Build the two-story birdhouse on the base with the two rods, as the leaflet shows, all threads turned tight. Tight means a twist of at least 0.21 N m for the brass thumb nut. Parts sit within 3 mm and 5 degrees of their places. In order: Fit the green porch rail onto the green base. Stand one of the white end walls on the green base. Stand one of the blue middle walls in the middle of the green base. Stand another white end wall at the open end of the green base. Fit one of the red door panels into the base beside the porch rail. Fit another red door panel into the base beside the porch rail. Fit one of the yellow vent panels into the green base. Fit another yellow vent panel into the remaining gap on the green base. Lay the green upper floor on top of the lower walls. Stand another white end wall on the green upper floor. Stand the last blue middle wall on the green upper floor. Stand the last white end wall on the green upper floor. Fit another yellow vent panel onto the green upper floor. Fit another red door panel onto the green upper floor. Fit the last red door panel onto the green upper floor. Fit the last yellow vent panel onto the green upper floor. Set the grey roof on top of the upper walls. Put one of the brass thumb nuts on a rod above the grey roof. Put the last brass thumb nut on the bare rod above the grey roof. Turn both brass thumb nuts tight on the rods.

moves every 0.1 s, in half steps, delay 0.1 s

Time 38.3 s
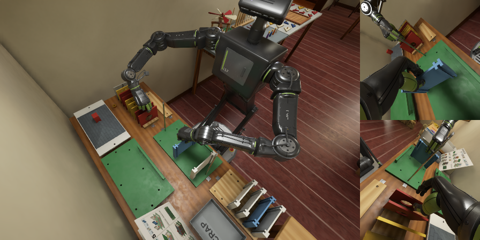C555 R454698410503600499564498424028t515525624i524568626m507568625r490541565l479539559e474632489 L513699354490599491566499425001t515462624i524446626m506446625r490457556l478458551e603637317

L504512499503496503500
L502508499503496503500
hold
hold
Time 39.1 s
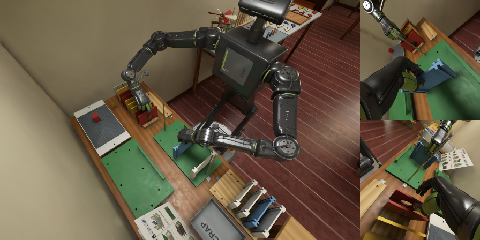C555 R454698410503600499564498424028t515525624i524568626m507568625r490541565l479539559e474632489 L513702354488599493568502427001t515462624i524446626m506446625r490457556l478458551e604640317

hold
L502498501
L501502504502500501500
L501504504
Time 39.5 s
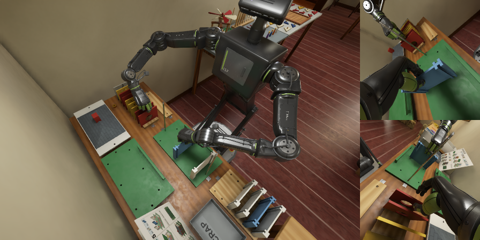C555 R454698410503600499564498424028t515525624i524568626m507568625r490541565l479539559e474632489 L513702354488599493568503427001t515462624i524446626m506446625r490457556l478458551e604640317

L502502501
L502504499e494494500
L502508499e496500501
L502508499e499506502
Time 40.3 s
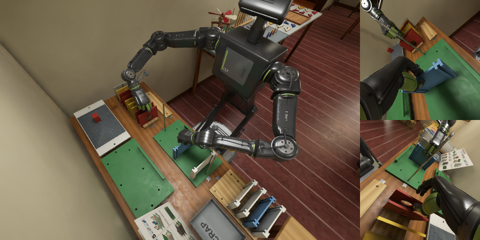C555 R454698410503600499564498424028t515525624i524568626m507568625r490541565l479539559e474632489 L513705354488599494568504427001t515462624i524446626m506446625r490457556l478458551e604641318

hold
Lt502490497i499505498m499505498
Lt501497499i500502499m500502499
L502494501t500501500i500499500m500499500
L504492501t500503500i500497500m500497500
L504478499t500505500i500495500m500495500
L502464499t500509500i500490500m500491500r500502504l501502502
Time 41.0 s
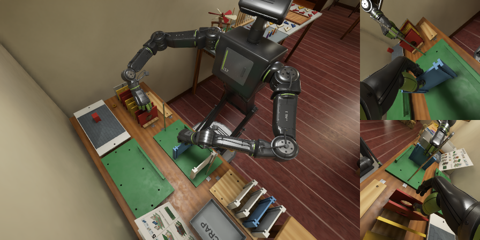C555 R454698410503600499564498424028t515525624i524568626m507568625r490541565l479539559e474632489 L513704355488599494568504427005t515465624i524445626m506444625r490457556l478458551e604641318

L502460499t500505500m500493500r500501504l500501503
L508462498500498500500i500495500r500502507l500501504
L525470493499488498500l500501503
L546478486501474498500r500500503l501502504
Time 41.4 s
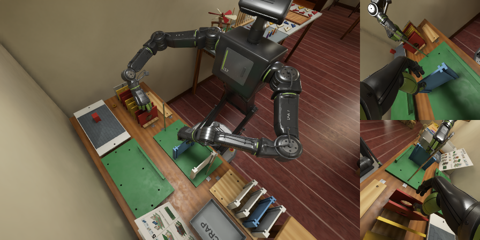C555 R454698410503600499564498424028t515525624i524568626m507568625r490541565l479539559e474632489 L513697354488599494568504427020t515471624i524435626m506436625r490459560l478459554e605637317

L572486475503456497500r500500502
L591488468503444497500r500500502l501501503
L598488464506436498500
L599490459506432498500r500500502
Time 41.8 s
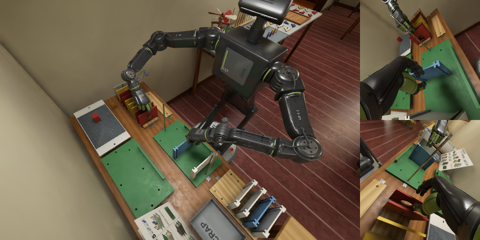C555 R454698410503600499564498424028t515525624i524568626m507568625r490541565l479539559e474632489 L527693349492599492587503450020t515471624i524435626m506436625r490459565l479461558e622633314

L594490457506428498500r500500501
L587492454508426498500
L578494451508422498500
L567494447506420500500
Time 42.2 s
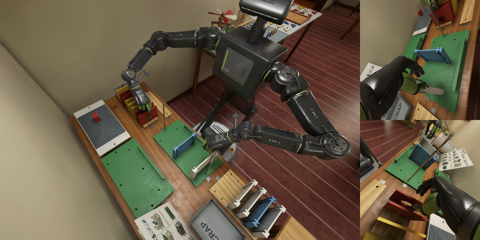C555 R455698410503600499564498424028t515525624i524568626m507568625r490541565l479539559e474632489 L546691341495600493600505495020t515471624i524435626m506436625r490459566l479461559e646631317

L556496444505418503500
L548498440507416502500e518488506
L545498436507416502500e506490500
L548498431505414505500e503502503
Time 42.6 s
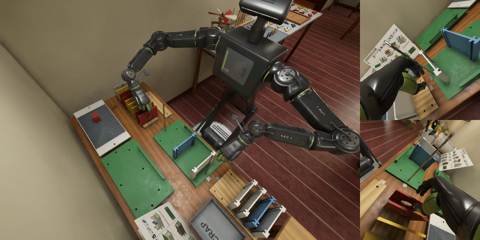C555 R455698410503600499564498424028t515525624i524568626m507568625r490541565l479539559e474632488 L560691329497600496585505552020t515471624i524435626m506436625r490460566l479461559e655629321

L553502432503414505500e502504501
L555504434503414505500
L556506438504414507500
L557506442502414508500
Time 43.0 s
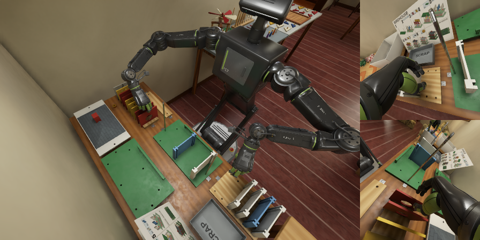C555 R455698410502600499564498424028t515525624i524568626m507568625r490541565l479539559e474632488 L572691312494600497529505596020t515471624i524435626m506436625r490459566l479461559e656628321

L558506445500414506500
L557508450500416506500
L550508456500424506500
L544510464500434506500
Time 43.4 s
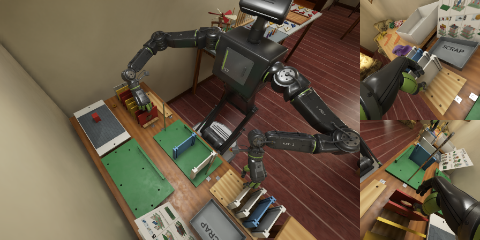C555 R455698410502600499564498424028t515525624i524568626m507568625r490541565l479539559e474632488 L584692299490599492466504594020t515471624i524435626m506436625r490459566l479461559e655630321

L529508478499456502500
L514506490498478501500
L505504497500490500500
hold
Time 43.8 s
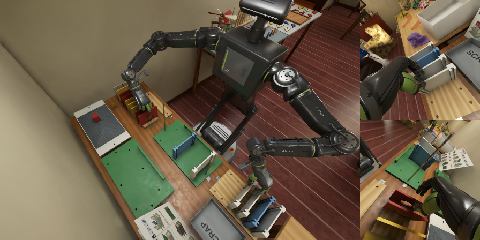C555 R455698410502600499564498424028t515525624i524568626m507568625r490541565l479539559e474632488 L591694293490599488435503576020t515471624i524435626m506436625r490459566l479461559e653631321

hold
hold
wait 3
L499498504
hold
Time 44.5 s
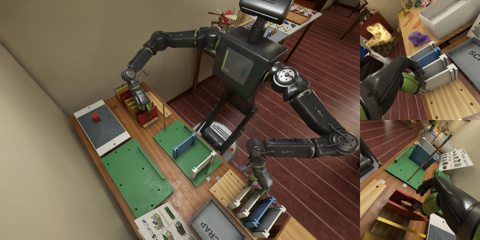C555 R455698410502600499564498424028t515525624i524568626m507568625r490541565l479539559e474632489 L591695293491599488434503575020t515471624i524435626m506436625r490459566l479461559e653632320

L501498502
hold
L502500501
L501506504
L499514504
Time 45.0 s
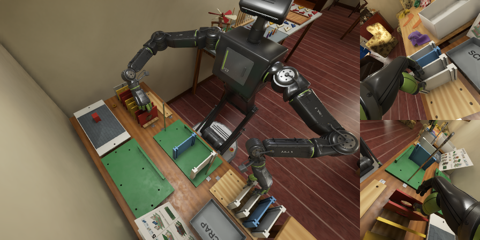C555 R455698410502600499564498424028t515525624i524568626m507568625r490541565l479539559e474632488 L591695293491599488434503575020t515471624i524435626m506436625r490459566l479461559e653632320

L499526504501500502500e489504497
L499534504
L501534502
L501532502
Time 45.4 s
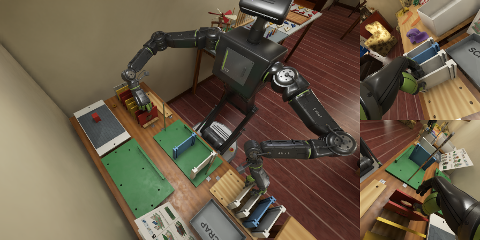C555 R455698410502600499564498424028t515525624i524568626m507568625r490541565l479539559e474632488 L590702294490599489434502575020t515471624i524435626m506436625r490459566l479461559e652633320

L502520501
L502508501
L501502502
hold
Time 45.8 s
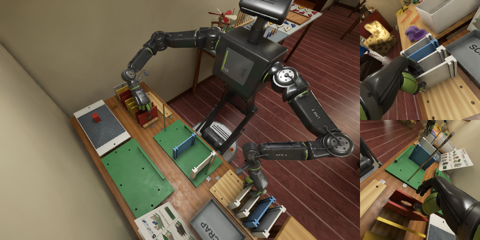C555 R455698410502600499564498424028t515525624i524568626m507568625r490541565l479539559e474632489 L590706294490599489434502575020t515471624i524435626m506436625r490459566l479461559e651635320

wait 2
Lt500495500i500506500m500505500
hold
Lt500495500i499506500m500505500
Lt500496500i499506500m500505500
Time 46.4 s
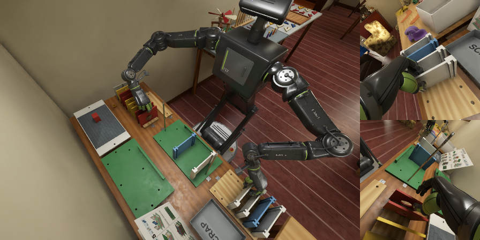C555 R454698410502600499564498424028t515525624i524568626m507568625r490541565l479539559e474632489 L590706294490599489434502575013t515467624i524440626m506439625r490459566l479461559e651635320

Lt500496500i500506500m500505500
Lt500496500i500507500m500505500
Li500503499m500506500
Lt500497499i499503498m500501499
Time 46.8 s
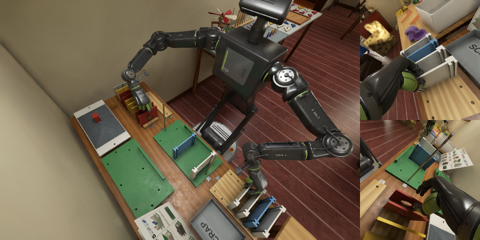C555 R455698410502600499564498424028t515525624i524568626m507568625r490541565l479539559e474632489 L590706294490599489434502575004t515464625i524445627m506445626r490459566l479461559e651635320

Lt501491497i498505497m500503498r500500498l500499499
Lt502485495i498506497m500504497r500500497l500500498
Lt502485495i499507497m500505497l501500497
Li499508497m499506497r500500497l501499497
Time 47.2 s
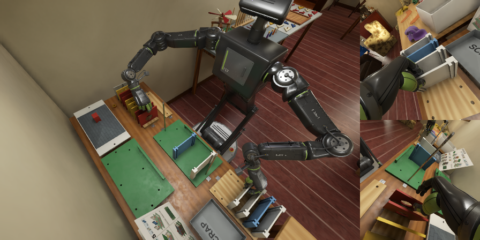C555 R454698410502600499564498424028t515525624i524568626m507568625r490541565l479539559e474632489 L590706294490599489434502575002t515463624i523446626m506446625r490459564l479461558e651635320

Li498509497r500500497l501499497
Lr500500497
Lr500500497l500500498
L502488501
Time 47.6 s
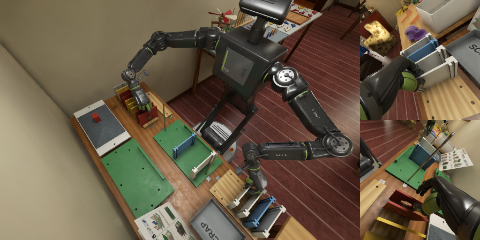C555 R455698410502600499564498424028t515525624i524568626m507568625r490541565l479539559e474632489 L590706294490599489434502575001t515463624i524447626m506446625r490459561l479460555e651635320

L502474501r500499497l500500498
L501462502
L497458503498502501500
L482452503498512501500r499499498l500499499
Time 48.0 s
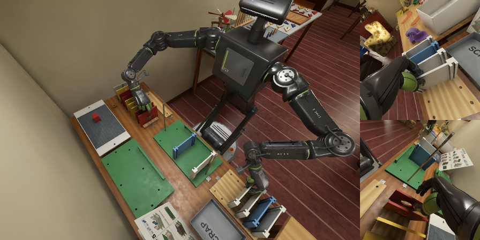C555 R455698410502600499564498424028t515525624i524568626m507568625r490541565l479539559e474632489 L590703294490599488434502575001t515463624i523447626m506446625r490459558l479460552e652633320

L459444501500524500500
L434436501499538498500
L414428504499550498500r500499499l500499500
L407426508500556500500
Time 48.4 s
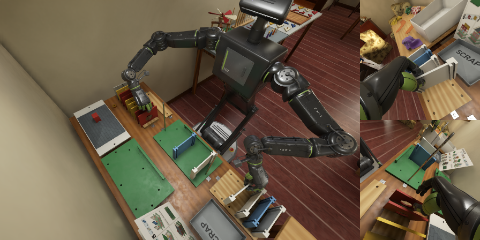C555 R455698410502600499564498424028t515525624i524568626m507568625r490541565l479539559e474632489 L582690294489599490448503585001t515463624i523447626m506446625r490458556l479459551e650632319

L404426511500560500500e461484485
L401430518500562500500e455482485
L401434524500562500500
L404444536500564500500
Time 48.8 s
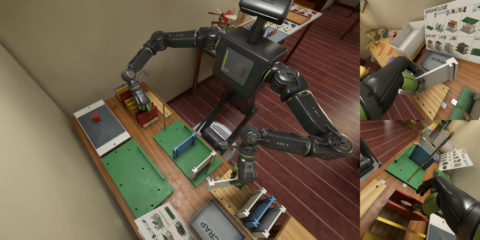C555 R454698410502600499564498424028t515525624i524568626m507568625r490541565l479539559e474632489 L560675296487599496490503599001t515463624i523447626m506446625r490457556l478458551e641629316

L405452546500566500500
L407462555500566500500
L409470563501566502500e445492494
L409476570501566502500
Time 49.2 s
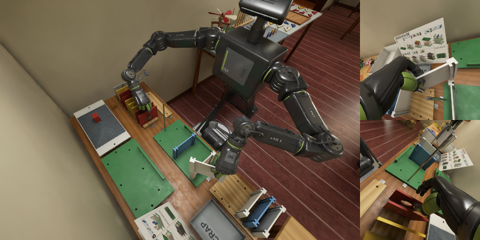C555 R454698410503600499564498424028t515525624i524568626m507568625r490541565l479539559e474632489 L541665304488599502532502595001t515463624i523447626m506446625r490457556l478458551e630628314

L410484573500568500500
L408490576500568500500
L408494576500568500500
L412500575500568500500e422504510
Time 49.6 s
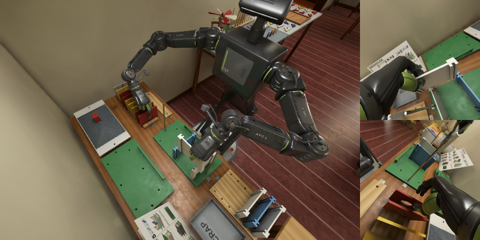C555 R454698410502600499564498424028t515525624i524568626m507568625r490541565l479539559e474632489 L519661322492599508578501563001t515463624i523447626m506446625r490457556l478458551e616627313

L417508576502568499500e419502515
L425518578502566499500
L432530580500566500500
L443544581500566500500
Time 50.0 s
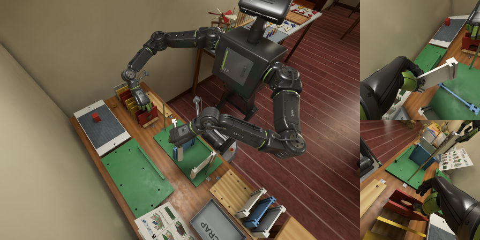C555 R454698410503600499564498424028t515525624i524568626m507568625r490541565l479539559e474632489 L500663339499599512599499516001t515463624i523447626m506446625r490457556l478458551e598628317

L452556583502566499500
L460566583502564501500
L469572585501560502500
L476572581500556500500
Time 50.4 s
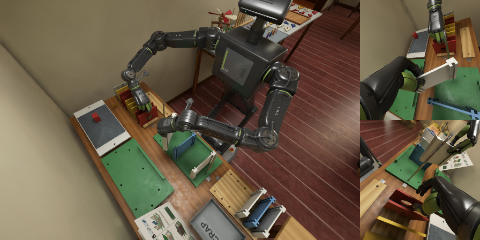C555 R454698410503600499564498424028t515525624i524568626m507568625r490541565l479539559e474632489 L489674355505599512596498473001t515463624i523447626m506446625r490457556l478458551e582636325

L481570575500552500500
L485562562501544502500
L492552548501534502500
L498536532501522502500
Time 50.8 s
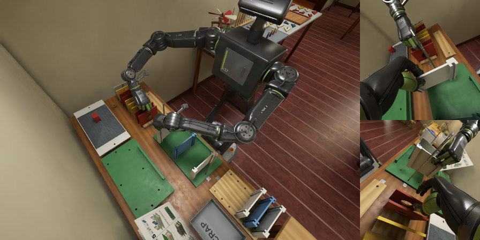C555 R454698410503600499564498424028t515525624i524568626m507568625r490541565l479539559e474632489 L484690372510599509577498437001t515463624i523447626m506446625r490457556l478458551e569644338

L501522518500512500500
L503510510500506500500
L503504505
hold
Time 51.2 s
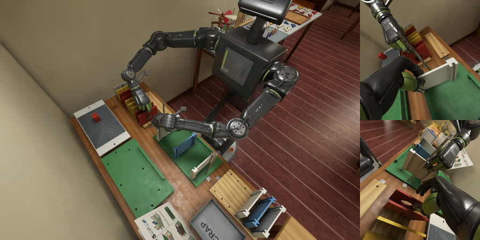C555 R454698410503600499564498424028t515525624i524568626m507568625r490541565l479539559e474632489 L483698378511599508567498425001t515463624i523447626m506446625r490457556l478458551e566647343

L502498499t501486495m500505498
hold
hold
hold
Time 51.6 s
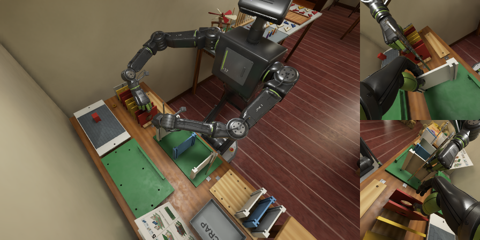C555 R454698410503600499564498424028t515525624i524568626m507568625r490541565l479539559e474632489 L483698378511599508566498425001t514462624i523447626m506446625r490457556l478458551e566647343

hold
hold
L506496498
hold
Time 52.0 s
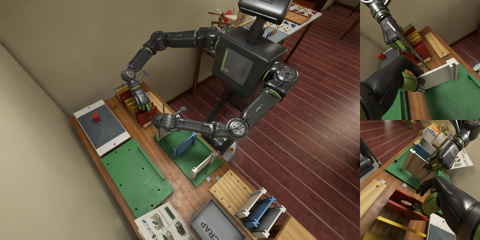C555 R454698410503600499564498424028t515525624i524568626m507568625r490541565l479539559e474632489 L483698378511599507567498425001t514462624i523447626m506446625r490457556l478458551e566647343

L506498498
hold
hold
L504504499504498499500
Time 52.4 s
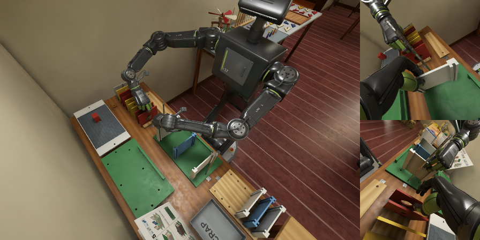C555 R454698410503600499564498424028t515525624i524568626m507568625r490541565l479539559e474632489 L483698378511599507567498425001t514462624i523447626m506446625r490457556l478458551e566648343

L504512499508494500500e502506501
L504514499508494500500
L506512498506494500500
L504506501
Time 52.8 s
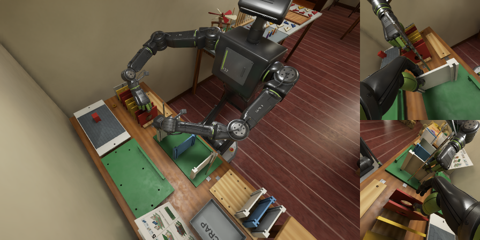C555 R454698410503600499564498424028t515525624i524568626m507568625r490541565l479539559e474632489 L483701378511599513569501428001t514462624i523447626m506446625r490457556l478458551e567649343

L502500501502498499500
hold
hold
hold
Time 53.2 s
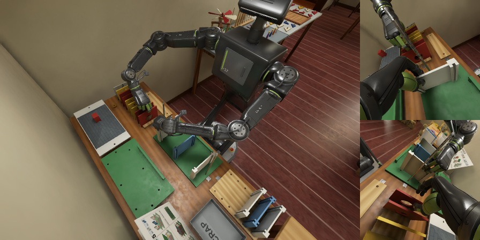C555 R454698410503600499564498424028t515525624i524568626m507568625r490541565l479539559e474632489 L483702378511598514570502429001t514462624i523447626m506445626r490457556l478458551e567650343

hold
hold
L504498501501500502500
L504502501502500501500
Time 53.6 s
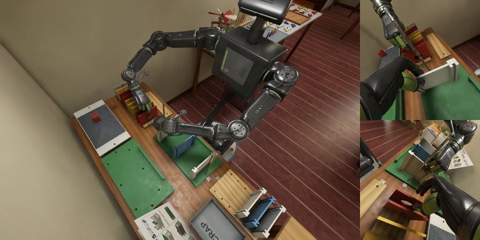C555 R454698410503600499564498424028t515525624i524568626m507568625r490541565l479539559e474632489 L483702378511598514570502429001t514462624i523447626m506445625r490457556l478458551e567650343

hold
L502502499
L502504501
L504508501
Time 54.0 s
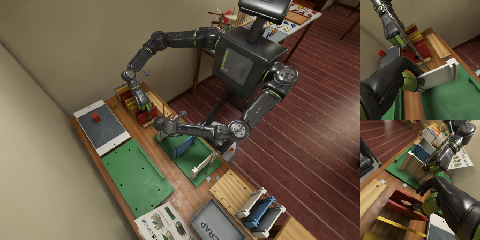C555 R454698410503600499564498424028t515525624i524568626m507568625r490541565l479539559e474632489 L483703378511598515570503429001t514462624i523447626m506445625r490457556l478458551e568651343

L504508499
L504506499
L502502501
L502500501
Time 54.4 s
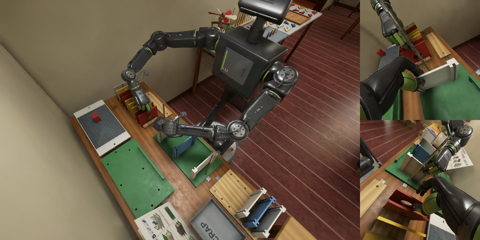C555 R454698410503600499564498424028t515525624i524568626m507568625r490541565l479539559e474632489 L483705378511598515570503429001t514462624i523447626m506445625r490457556l478458551e568652344

hold
L504498499
Lt503486495m500506497
hold
Rt500505500i500495500m500495500
R504504499502500501500
R505512497502498501500t500501500i500499500m500499500
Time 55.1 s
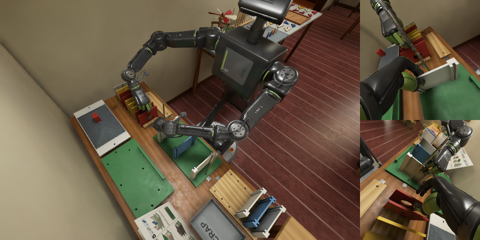C555 R454698410502600499564498424023t515528624i524566626m507566625r490541565l479539559e474632489 L483705378511598515570503429001t515462624i523447626m507446625r490457556l478458551e568652344

R505524497t501506499i500497499m500498499l500500499
R504532499t500499500i500499500m500499500l500500501
R502534499501500502500t501505499i500496499m499496499l500500499e501510487
R502530499t501508498i499495499m499495499r500500497l500500498
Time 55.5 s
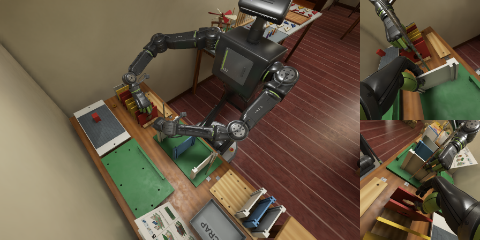C555 R455704410502600500565499424017t515531624i524563625m507564625r490541565l479539560e474635487 L483705378511598515570503429001t515462624i523447626m507446625r490457556l478458551e568652344

R502516499t501512496i499494498m500494498l501500497
R504506501t499497501i500502501m500502501r500500501l500500501
R502500499
Rt499491503i501505502
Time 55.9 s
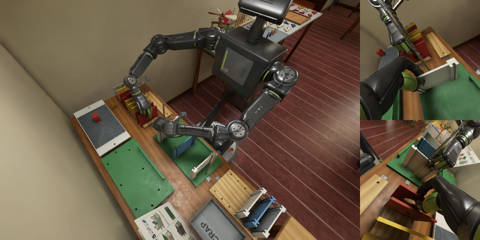C555 R455708409501600500565499424009t515536623i523560625m506561624r490541564l479539558e474636486 L483705378511598515570503429001t515462624i523447626m507446625r490457556l478458551e568652344

Rt500496501i501502500
R504498501t500499500
hold
hold
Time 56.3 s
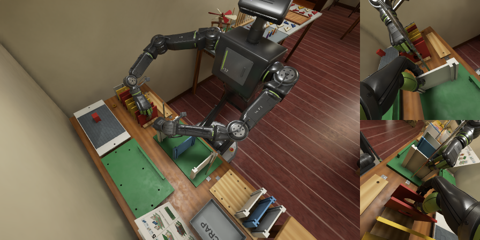C555 R455708409501600500565499424017t515531624i524563625m506563625r490541566l478539559e474636486 L483705378511598515570503429001t515462624i523447626m507446625r490457556l478458551e568652344

hold
hold
hold
Rt500505500i500495500m500495500
